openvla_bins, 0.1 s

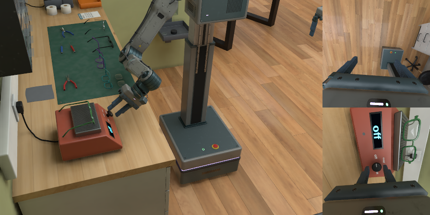R -203 14 1474, -77 61 18, -57 -52 -64, 40. L 778 -366 1652, -1 79 62, -95 18 -25, 110. Camera 1004, 1 -79 -62

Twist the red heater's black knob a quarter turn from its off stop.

125 130 129 128 128 128 83 128 128 128 128 128 128 255
